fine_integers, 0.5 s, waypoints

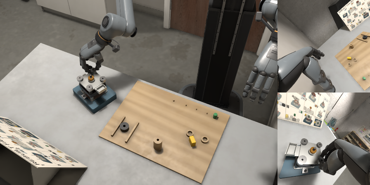R 374 -538 118, 0 -1 -100, 38 -92 1, 13, tips 16 29 123, 25 63 125, 6 55 123, -14 43 57. L 521 60 316, 0 0 -100, -93 36 0, 96, tips 17 13 122, 29 -106 123, 6 -107 125, -18 -107 121. Base. Camera 1204 -132 1038, -62 -16 -77, -21 98 -3
37424,-53818,11791,30718,6107,11,1335,1591,2933,12286,2495,6310,12505,560,5526,12346,-1355,4277,5652,52066,5984,31624,-17699,25941,-27,9600,1685,1264,12196,2906,-10601,12348,560,-10693,12458,-1799,-10703,12099,0,0,0

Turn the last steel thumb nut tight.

37547,-53774,11742,30754,5994,1,2607,1621,2314,12292,2515,6916,12513,560,6703,12355,-1355,4177,5952,52139,5998,31584,-17713,25939,-36,9600,1685,1264,12196,2906,-10599,12348,560,-10691,12459,-1799,-10702,12099,-2,0,-4
